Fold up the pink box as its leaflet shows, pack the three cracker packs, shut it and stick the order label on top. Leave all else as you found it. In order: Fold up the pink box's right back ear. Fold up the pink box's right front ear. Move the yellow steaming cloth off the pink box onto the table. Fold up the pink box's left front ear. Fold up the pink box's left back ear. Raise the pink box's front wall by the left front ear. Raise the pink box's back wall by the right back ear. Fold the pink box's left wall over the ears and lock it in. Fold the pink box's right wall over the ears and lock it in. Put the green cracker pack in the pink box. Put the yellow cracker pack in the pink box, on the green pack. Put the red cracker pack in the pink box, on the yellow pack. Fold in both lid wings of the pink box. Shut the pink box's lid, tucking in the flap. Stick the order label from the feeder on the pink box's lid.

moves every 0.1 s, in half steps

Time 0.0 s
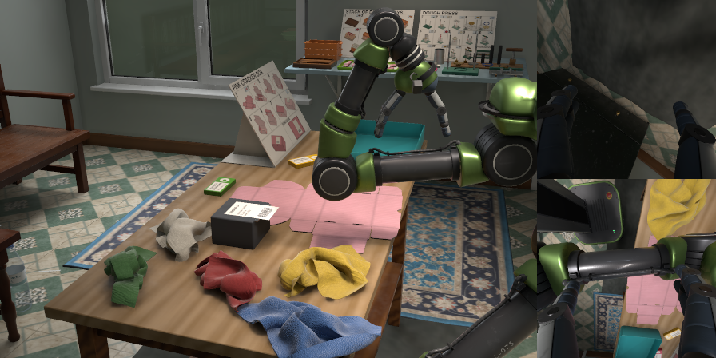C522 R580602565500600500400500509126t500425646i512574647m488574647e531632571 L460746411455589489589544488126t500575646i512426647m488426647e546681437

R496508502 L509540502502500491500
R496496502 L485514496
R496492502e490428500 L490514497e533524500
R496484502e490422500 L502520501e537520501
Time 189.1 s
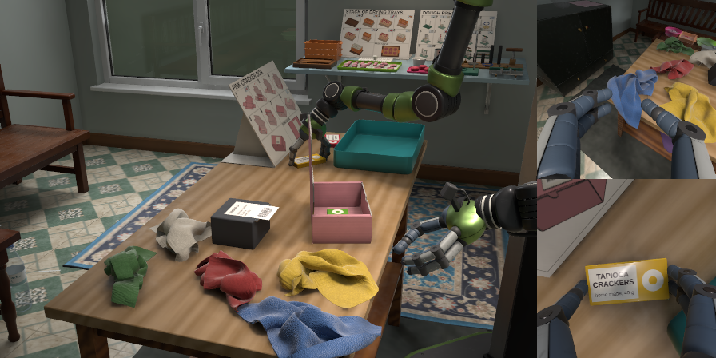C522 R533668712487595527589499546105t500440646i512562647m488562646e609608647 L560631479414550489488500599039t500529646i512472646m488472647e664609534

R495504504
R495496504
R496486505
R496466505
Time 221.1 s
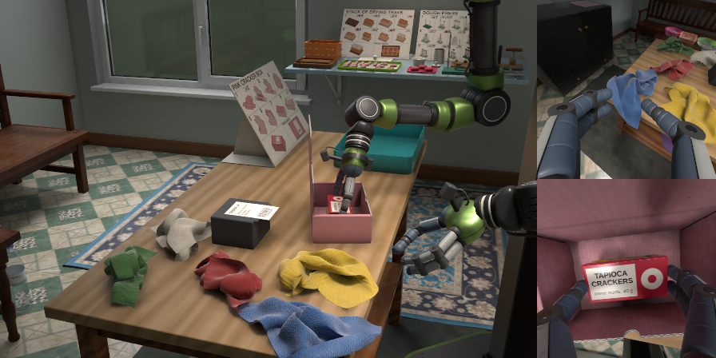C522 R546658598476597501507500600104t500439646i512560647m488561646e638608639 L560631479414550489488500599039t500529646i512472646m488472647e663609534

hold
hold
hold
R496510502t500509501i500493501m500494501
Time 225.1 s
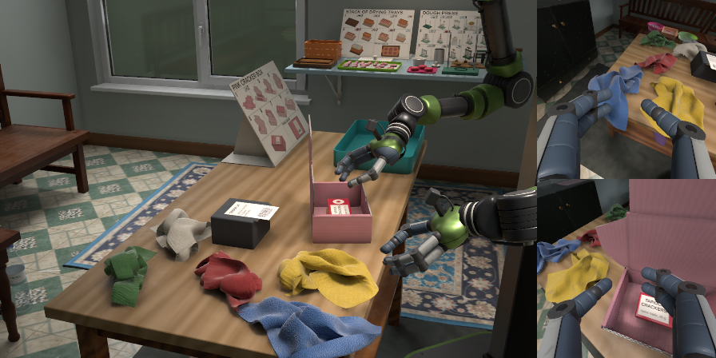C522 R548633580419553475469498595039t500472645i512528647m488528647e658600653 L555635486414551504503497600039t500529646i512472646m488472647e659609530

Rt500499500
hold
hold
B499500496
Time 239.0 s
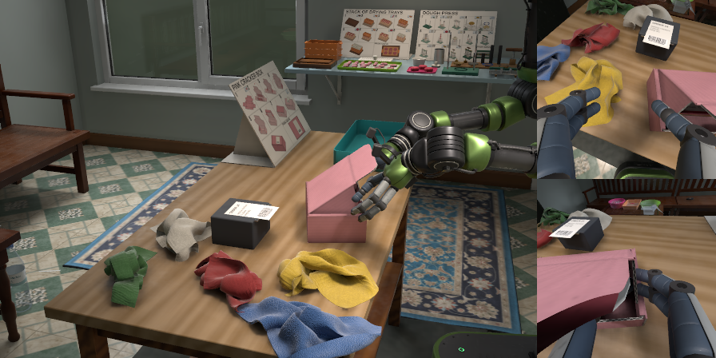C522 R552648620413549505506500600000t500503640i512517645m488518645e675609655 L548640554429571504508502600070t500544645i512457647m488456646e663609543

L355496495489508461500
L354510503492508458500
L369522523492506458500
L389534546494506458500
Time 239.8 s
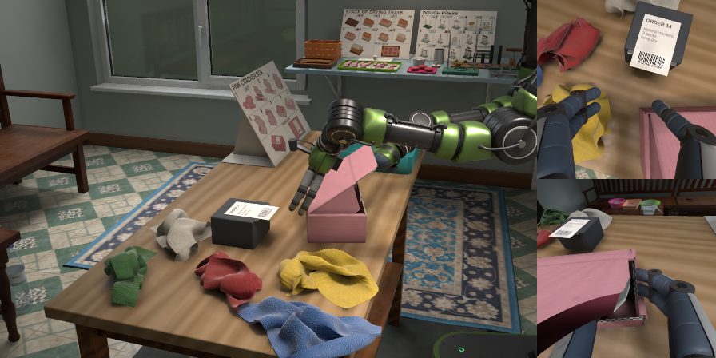C522 R552648620413549505506500600000t500503640i512517645m488518645e675609655 L518641567457590502515505599070t500544645i512457647m488456646e616600545

L522570638497500490500
L530576632498500493500
L527588596498500496500
L517596556500500497500
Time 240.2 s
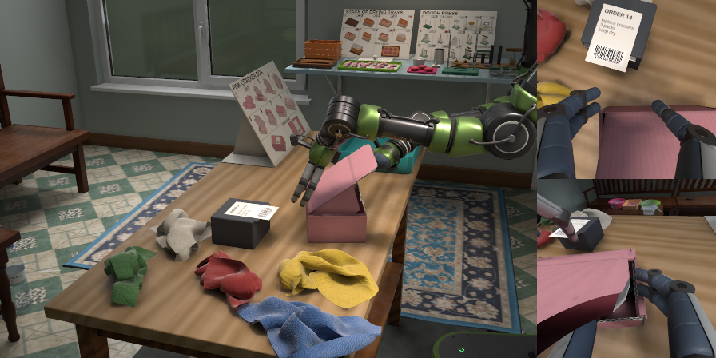C522 R552648620413549505506500600000t500503640i512517645m488518645e675609655 L521645587457590501515506599070t500544645i512457647m488456646e617600551

L510588523
hold
Rt500520486i500478492m500480490
hold
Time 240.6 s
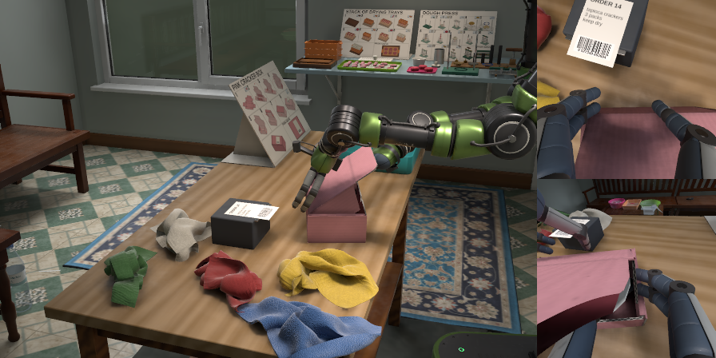C522 R552648620413549505506500600000t500504640i512517645m488518645e675609655 L521650589455589502514505599070t500544645i512457647m488456646e618601552

hold
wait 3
L506542502
L506540502
hold
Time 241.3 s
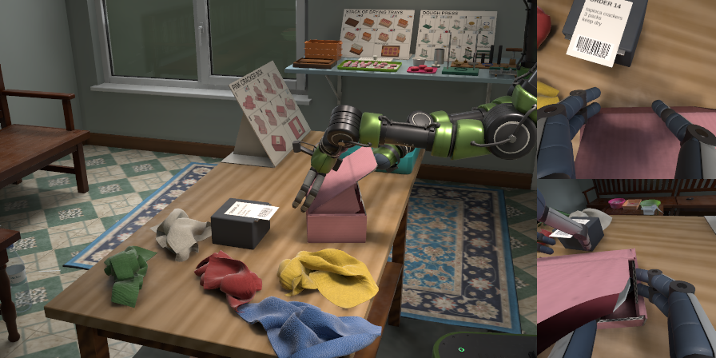C522 R552648620413549505506500600000t500504640i512517645m488518645e675609655 L521650589455589502515505599070t500544645i512457647m488456646e618601552

L506542502
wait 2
R499514502t500514491i500485495m500486494
Rt500504498i500495499m500496499
R497512500t500499500i500501500m500501500
Rt500498500i500502500m500502500
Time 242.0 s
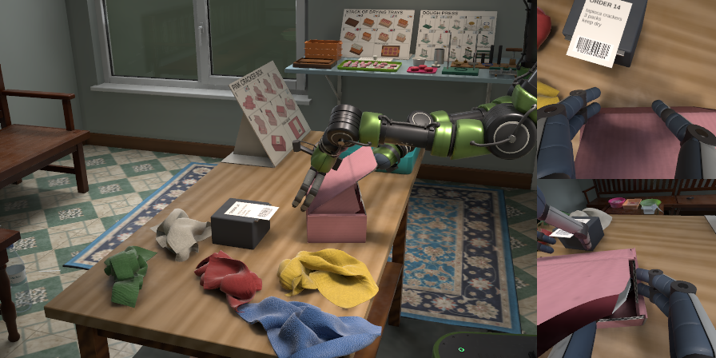C522 R552648620413549505505500600000t500502641i512519646m488520646e675609655 L521650590455589502515505599070t500544645i512457647m488456646e618601552

R496510502t500497500i500503500m500503500
R501508506t500494501i500503500m500504500
R522498514500498497500t500479503i500509500m500510500
R546490525t500479504i500509501m500508501
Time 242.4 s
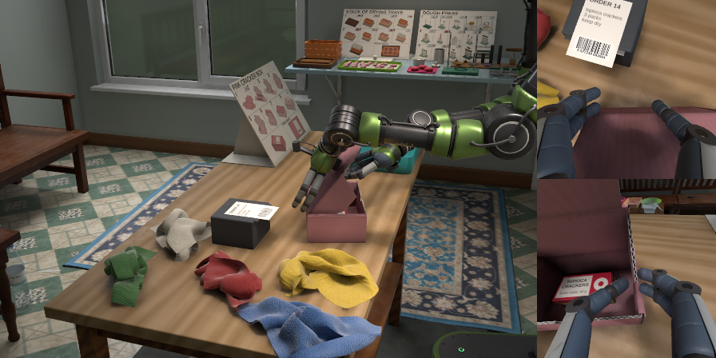C522 R553648621414550504505500600018t500490643i512525646m488526646e676609655 L521650590455589502515505599070t500544645i512457647m488456646e618601552

R566486526t500483503i500505501m500504501 L507542500
R575488520t500491502i500499501m500498501
R580488521500500497500i500495500m500495500
R583486526500500493500i500495500m500494500
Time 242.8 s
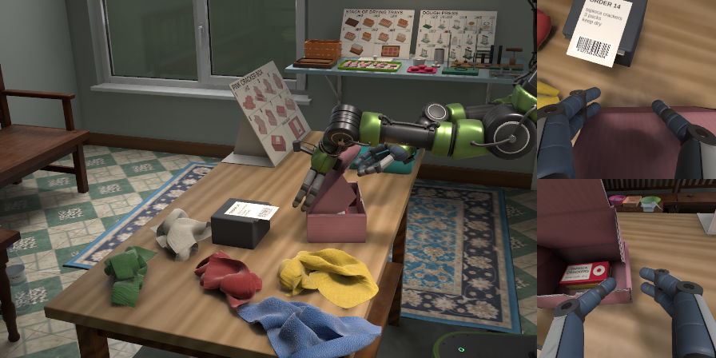C522 R563645624414551504504500600032t500477645i512526647m488527647e687606657 L521650590455589502515505599070t500544645i512457647m488456646e618601552

R586482533500500490500m500496500
R583480533500500487500t500499500
R560488526
R535496517
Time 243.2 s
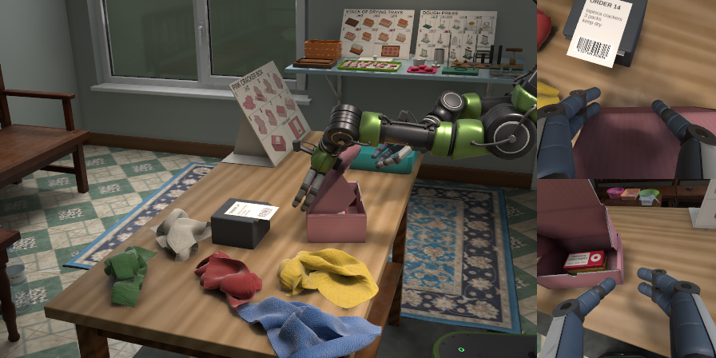C522 R577641628417555503504500600029t500476645i512523647m488523647e699603658 L521650590455589502515505599070t500544645i512457647m488456646e618601552

hold
hold
hold
hold
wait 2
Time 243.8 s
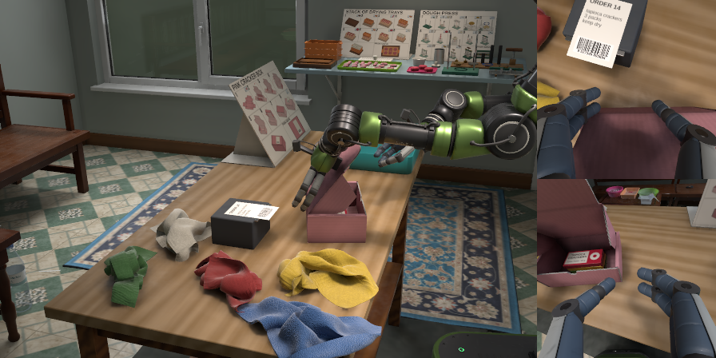C522 R578640629417556504504500600029t500476645i512523647m488523647e701602658 L521650590455589502515505599070t500544645i512457647m488456646e618601552

R500508500
R501508498
hold
hold
hold
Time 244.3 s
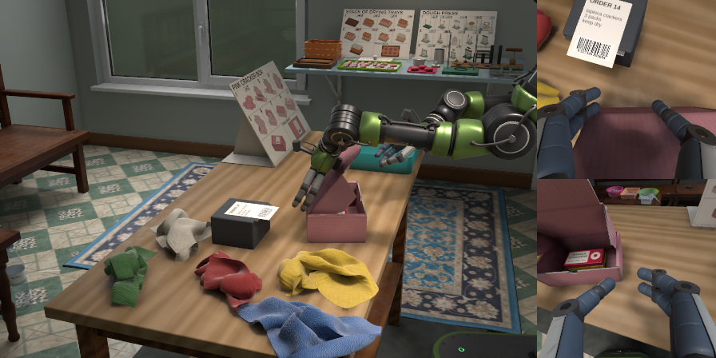C522 R578640629417556504504500600029t500476645i512523647m488523647e701602658 L521650590455589502515505599070t500544645i512457647m488456646e618601552

hold
R487476485498498499500
R476442469498498496500
R465410453498496496500
R462398448496496495500
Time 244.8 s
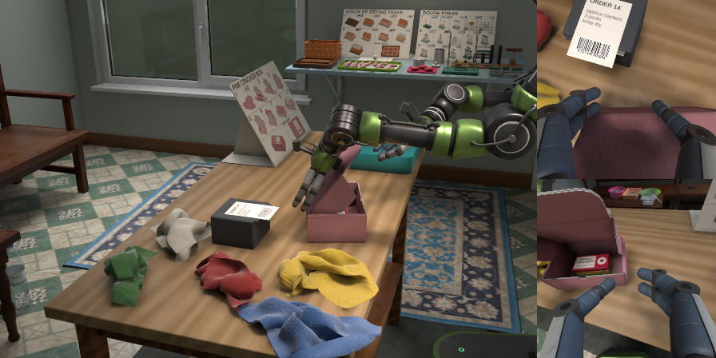C522 R576633625418557502503501600029t500476645i512523647m488523647e698603659 L521650590455589502515505599070t500544645i512457647m488456646e618601552

R460396444
R459400441496496495500
R458414430495496494500
R459432418495494494500
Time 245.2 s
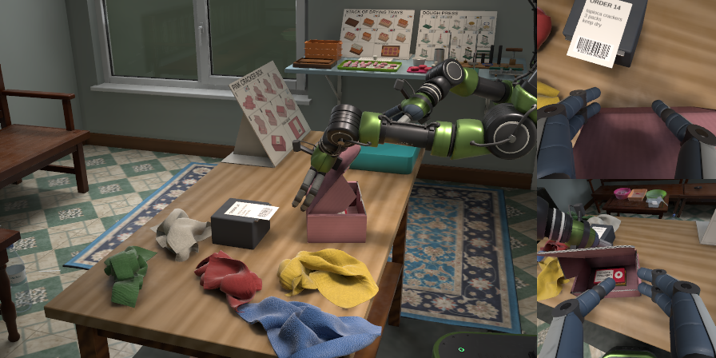C522 R570616615419559499501502600029t500476645i512523647m488523647e686606659 L521650590455589502514505599070t500544645i512457647m488456646e618601552

R459454408492492494500
R462472408492490494500
R470486424
R479494446495494496500
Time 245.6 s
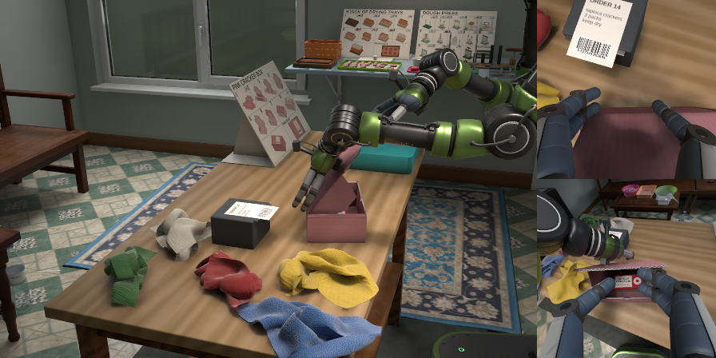C522 R565609602421561494497506600029t500476645i512523647m488523647e673609657 L521650590455589502515505599070t500544645i512457647m488456646e618601552

R486502469
L506542502
hold
hold
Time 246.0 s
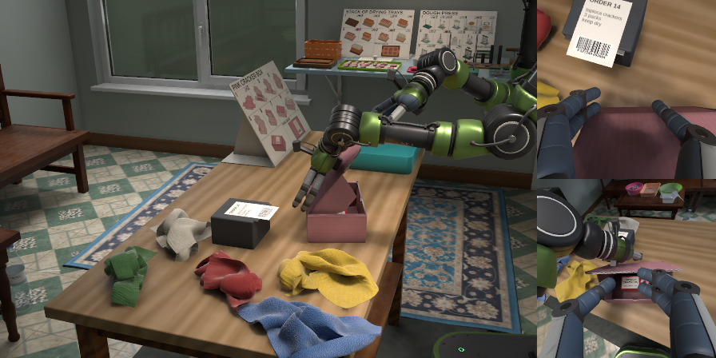C522 R564609598421561492496508600029t500476645i512523647m488523647e670609655 L521650590455589502515505599070t500544645i512457647m488456646e618601552

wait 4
R496506499
hold
hold
hold
R489516504501500498500 L503548500497502498500
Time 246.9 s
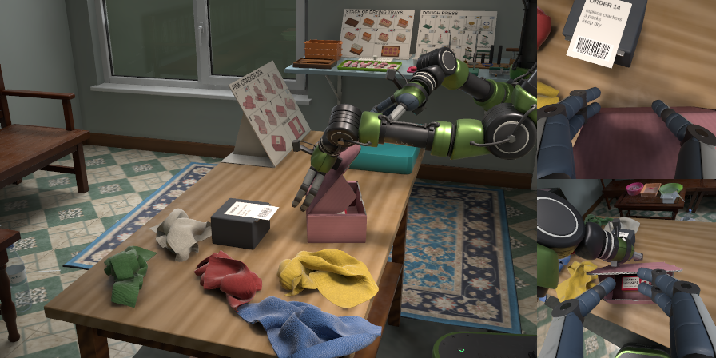C522 R563608598421561492496508600029t500476645i512523647m488523647e670609655 L521650590455589502515505599070t500544645i512457647m488456646e618601552

R481524505 L501556498499502502500
R474530505502500497500 L501574498497502500500
R470532502 L503586500
R470530502 L504582501
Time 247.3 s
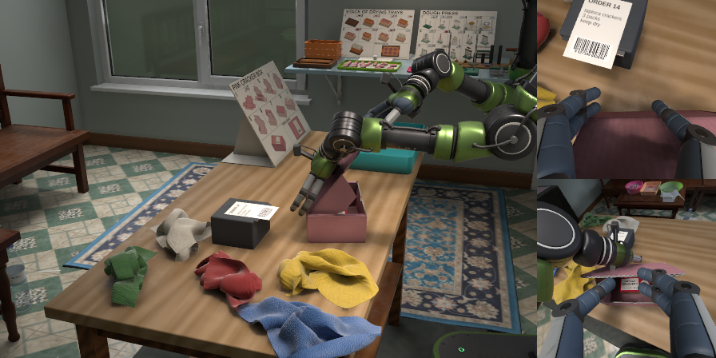C522 R560611598422562492496507600029t500476645i512523647m488523647e668609655 L520653590451587502515506599070t500544645i512457647m488456646e619601552

R476534502502500501500
R503554502501500508500
R536580500502500514500
R562602502503500520500
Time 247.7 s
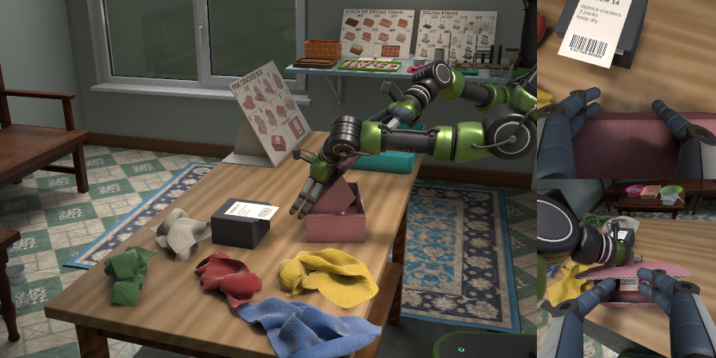C522 R562617598419558492495507600029t500476645i512522646m488523647e671609656 L520655590451587502515506599070t500544645i512457647m488456646e618601552

R566616506505500524500
R548616509504500528500
R529608512503500532500 Lm500501500
R506600515504502534500i500501500
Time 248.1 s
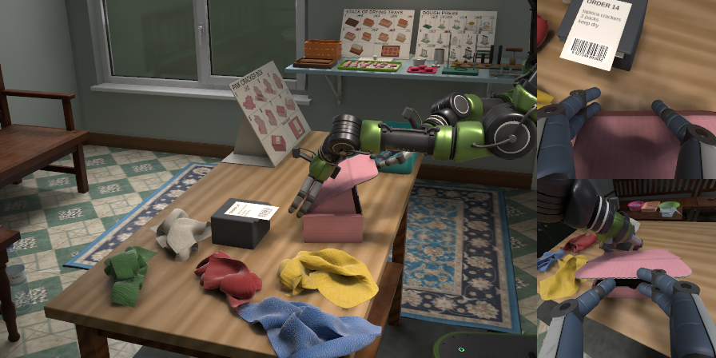C522 R570631597411545492494505600029t500476645i512522646m488523647e683607664 L519654590450586502515506599070t500544645i512457647m488456646e618601552

R495592514503502532500t500499501
R481588515503502525500
R468586516501502511500 Lt500501501
R454576517502504491500t500498502 Lm500502500
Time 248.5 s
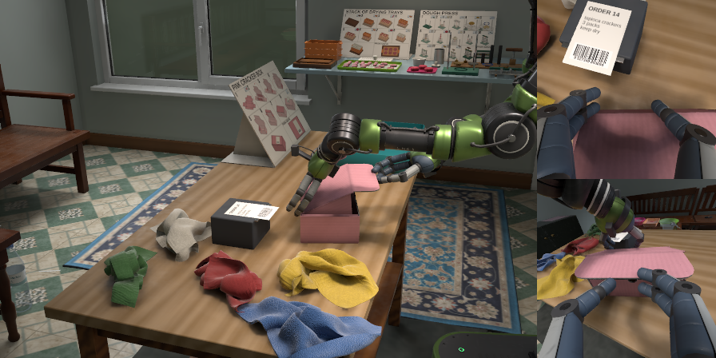C522 R570641597406533491492503600029t500477645i512523646m488523647e684606665 L518653590449586503515506599070t500543646i512457647m488456647e618601552

R448562515501504473500t500498502i500501501 L524568498
R449548511499504459500t500498502 Lt500501500m500503500
R451538511498502453500
R457530513499502459500t500499500
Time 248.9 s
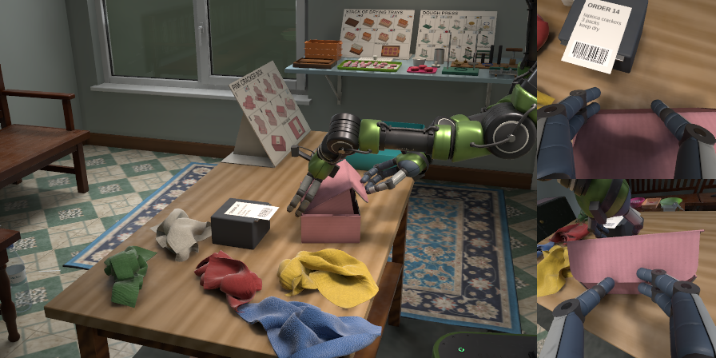C522 R564647597414550492494506600031t500474647i512522646m488523647e678608660 L518653590450586503515506599070t500543646i512457647m488456647e618601552

R469524511500502470500t500501499 L521566499t500502500
Lm500504500
Ri500504502 Lt500502499
hold
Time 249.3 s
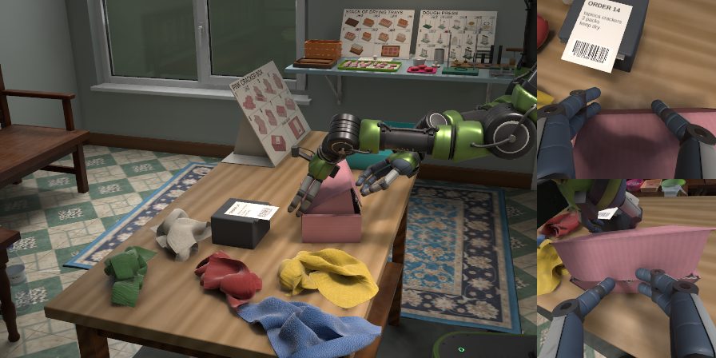C522 R561648598418557492495506600029t500476646i512520646m488523647e674609657 L519653590450587503515505599070t500543645i512457647m488456646e618601552

Ri500505502
Ri500506502 Lt500502500
hold
R492512504i500507502 L518560499496502495500
R489514504i500507502 L517556501497502508500t500503501
